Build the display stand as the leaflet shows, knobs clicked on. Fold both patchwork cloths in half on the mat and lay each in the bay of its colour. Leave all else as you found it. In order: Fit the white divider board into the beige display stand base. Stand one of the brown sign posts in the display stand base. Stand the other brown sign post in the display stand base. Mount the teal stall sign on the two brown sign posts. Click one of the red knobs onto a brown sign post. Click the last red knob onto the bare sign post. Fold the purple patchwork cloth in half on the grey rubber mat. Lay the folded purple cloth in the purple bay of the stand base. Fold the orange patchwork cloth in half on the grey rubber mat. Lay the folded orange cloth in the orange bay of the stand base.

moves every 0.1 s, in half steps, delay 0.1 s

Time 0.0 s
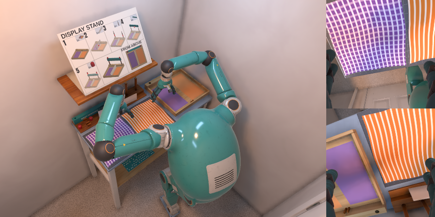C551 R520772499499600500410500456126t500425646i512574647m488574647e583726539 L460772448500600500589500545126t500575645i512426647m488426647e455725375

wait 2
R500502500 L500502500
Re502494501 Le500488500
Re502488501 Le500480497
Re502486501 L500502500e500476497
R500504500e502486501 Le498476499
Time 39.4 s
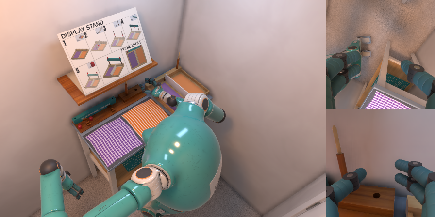C551 R486787537417498556556499583042t500470646i512529647m488529647e605784476 L416780351515599499411514543060t500539646i512462646m488462646e442710286

R428502451494464494500
R447500464496472494500
R472500482
R493500495499496497500
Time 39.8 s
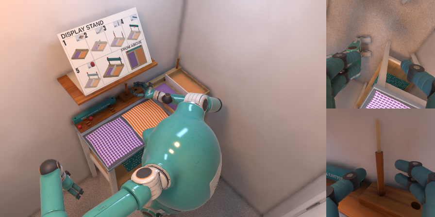C551 R471787527406503535535500594042t500470646i512529647m488529647e600778492 L416780351515599499411514543060t500539646i512462646m488462646e442710286

hold
hold
R483502507
R466502513
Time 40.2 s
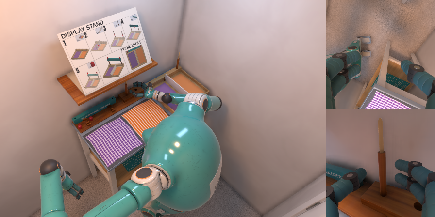C551 R470787527406504534534501594042t500470646i512529647m488529647e598776495 L417780351515599499411514543060t500539646i512462646m488462646e442710286

R461502516
R465502515
R467502514
R471502511e473508512
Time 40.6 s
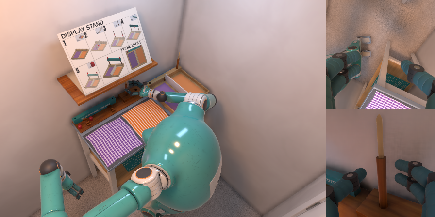C551 R462788530406504534534501594042t500470646i512529647m488529647e591777500 L416780351515599499411514543060t500539646i512462646m488462646e442710286

R483500507
hold
R500500500
hold
hold
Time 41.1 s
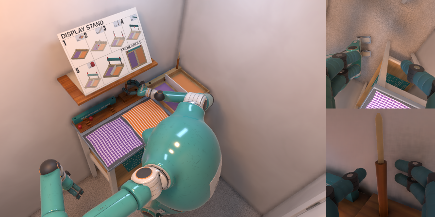C551 R459788531406504534534501594042t500470646i512529647m488529647e588778501 L416780351515599499411514543060t500539646i512462646m488462646e442710286

hold
Rt500505500i500495500m500495500
hold
Rt500505500i500495500m500495500
Rt500505500i500495500m500495500
Rt500505500i500495500m500495500
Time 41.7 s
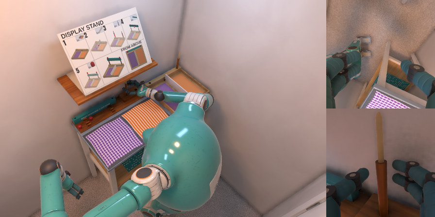C551 R459788531406504534534501594033t500474646i512525647m488525647e588778501 L416780351515599499411514543060t500539646i512462646m488462646e442710286

Rt500505500i500495500m500495500
Rt500505500i500495500m500495500
Rt500505500i500495500m500495500
Rt500505500i500495500m500495500
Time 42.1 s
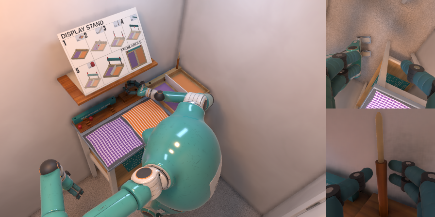C551 R459788531406504534534501594022t500480646i512519647m488519647e589778501 L416780351515599499411514543060t500539646i512462646m488462646e442710286

Rt500505500i500495500m500495500
Rt500505500i500495500m500495500
Rt500501500i500494500m500499500
Rt500504498i500497499m500497499
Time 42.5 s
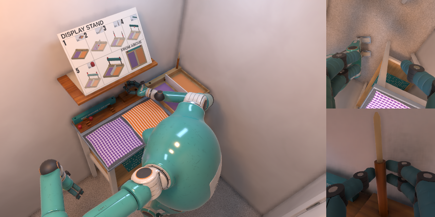C551 R459788531406504534534501594012t500485646i512514647m488515647e589778501 L416780351515599499411514543060t500539646i512462646m488462646e442710286

Rt500512494i500492496m500491496
Rt500519491i500488494m500486494
Rt500519491i500486494m500485494
R500492500i500486494
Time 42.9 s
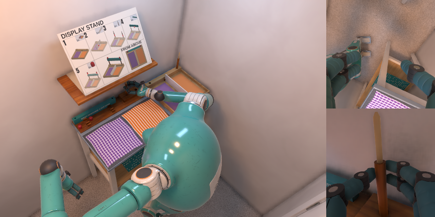C551 R459788531406504534534501594009t500487645i512513646m488513646e589778501 L416780351515599499411514543060t500539646i512462646m488462646e442710286

R500478500
R500466500
R500462500
R500464500
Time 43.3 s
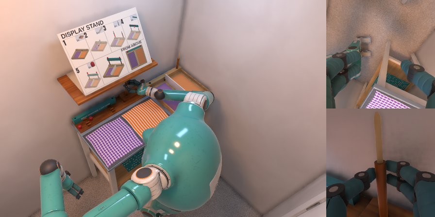C551 R460784531406504534534501594009t500487645i512512646m488513646e589774504 L416780351515599499411514543060t500539646i512462646m488462646e442710286

R499466502
R498474499
hold
R500498500
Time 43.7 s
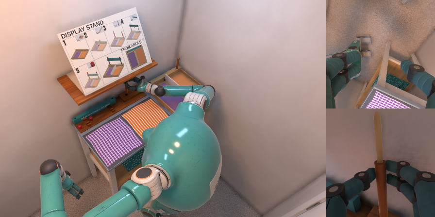C551 R459777531406505534534501594009t500487645i512512646m488513646e589767509 L416780351515599499411514543060t500539646i512462646m488462646e442710286

hold
hold
R526498516503508503500
R554496534508514507500
R575492546508520507500
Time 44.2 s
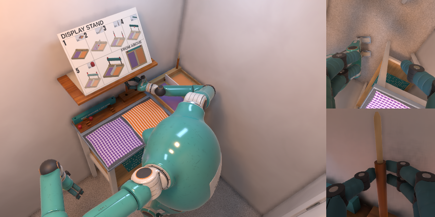C551 R461776532407503536536500593009t500487645i512512646m488513646e591768508 L416780351515599499411514543060t500539646i512462646m488462646e442710286

R584490551504522506500
R587488554501524503500
R588486557496524499500
R584484557495524496500
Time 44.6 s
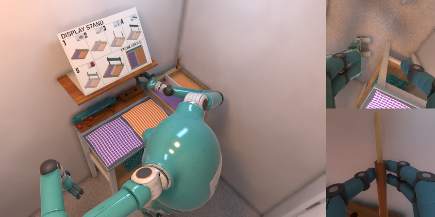C551 R479774544414499551551498586009t500487645i512512646m488513646e603770497 L416780351515599499411514543060t500539646i512462646m488462646e442710286

R578488555495524496500
R557500541497520497500
R537514526498512499500
R517512512500506500500
